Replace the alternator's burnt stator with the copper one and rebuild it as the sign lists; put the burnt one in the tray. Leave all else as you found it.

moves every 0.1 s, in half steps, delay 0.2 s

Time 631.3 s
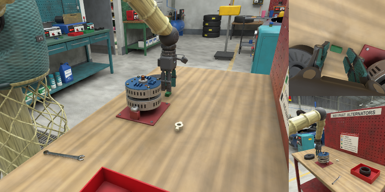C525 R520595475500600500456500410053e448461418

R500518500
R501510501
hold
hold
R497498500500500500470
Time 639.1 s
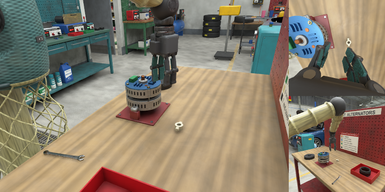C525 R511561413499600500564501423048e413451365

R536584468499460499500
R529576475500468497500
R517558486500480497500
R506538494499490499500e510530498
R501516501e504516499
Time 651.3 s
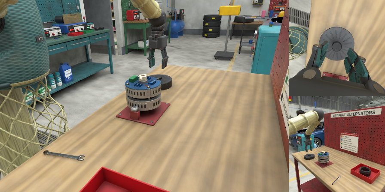C525 R510575510500600501590500456058e449458425

hold
R499514499499500501494
R499532499
R500550500
R500560500e514536508
R500552500e513534504
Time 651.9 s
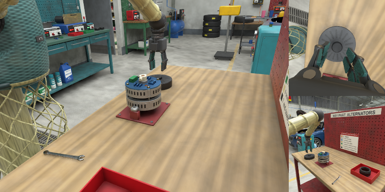C525 R510581509500600500590500456052e450461427

R500538500
R500524500
R499520501
hold
R500504500
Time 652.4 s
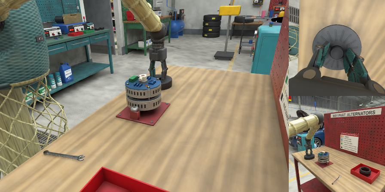C525 R510591509500600500590500456052e452467428

hold
R500502500500500500473
hold
hold
hold
hold
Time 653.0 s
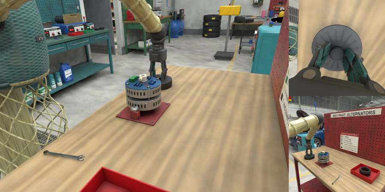C525 R510591509500600500590500456039e452467428

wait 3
R499484499
R498462493
R492436476e481462468
R487420459e472452451
R485416444e465446438
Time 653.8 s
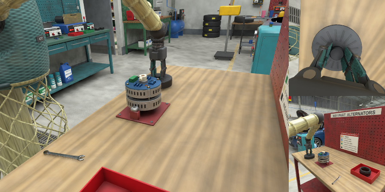C525 R510588509500600500590500456039e451465427

R482418435e461448434
R482420432e456450433
R480420431e454454433
R479422430499500501500e452458434
R479426427e451462433
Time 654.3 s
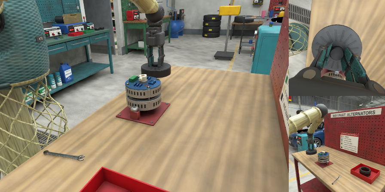C525 R506567494500600501590500456039e441451411

R479438418e449470429
R476454410e448480425
R471472403e446488423
R473484399e445494422
R473490399e443500423
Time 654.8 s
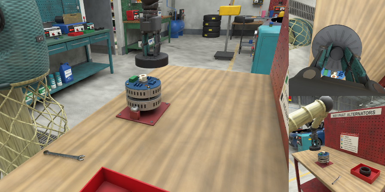C525 R499549470500600500590500456039e424441387

R471494400e445504427
R474494409e446506434
R477498420e454508444
R485506447e471508464
R494512472e488508483
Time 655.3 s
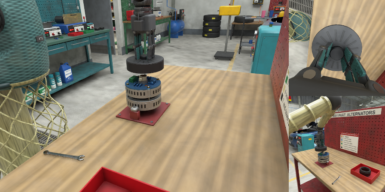C525 R493547446500600500590500456039e412442371

R498510490
hold
hold
hold
hold
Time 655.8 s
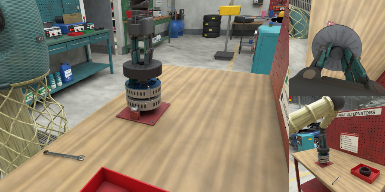C525 R491548438500600500590500456039e408443365

hold
hold
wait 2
R499520501
R499542501
R500544500
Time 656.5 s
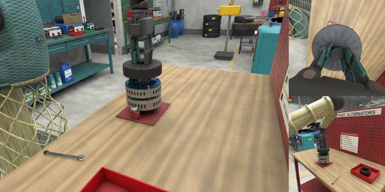C525 R490550438500600500590500456039e408444365

R500534500
R499526501e510514498
R499524501e510516498
R500526500e510512501
R500530500e511512503
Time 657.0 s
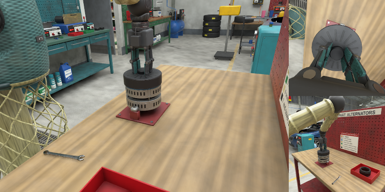C525 R490559438500600500590500456039e412447366

R499530501
hold
hold
hold
hold
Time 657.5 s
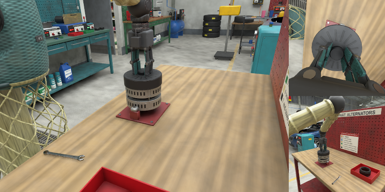C525 R491559438500600500590500456039e412448366

R499522501
R499512501
R499504501
R499496501
hold
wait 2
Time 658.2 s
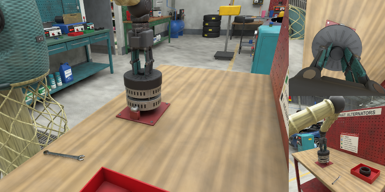C525 R491559438500600500590500456039e412447366

hold
R499494501
hold
hold
R499498501500500500500
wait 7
R499500501500500500516
hold
hold
hold
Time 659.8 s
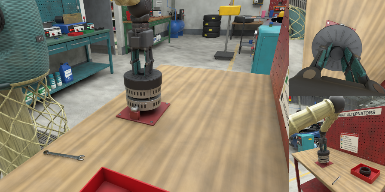C525 R490559438500600500590500456053e412447366

R500494500500500500525
R500474500
R497450503
R489424506e474470498
R478410512e466464495
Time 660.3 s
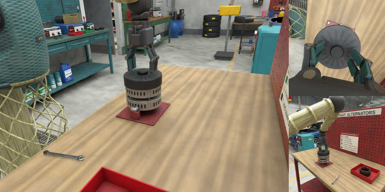C525 R490554438500600501590500456080e410444366

R462412519499500501500e462462496
R454426525e462464496
R459446522e470474496
R471464516
R485486507
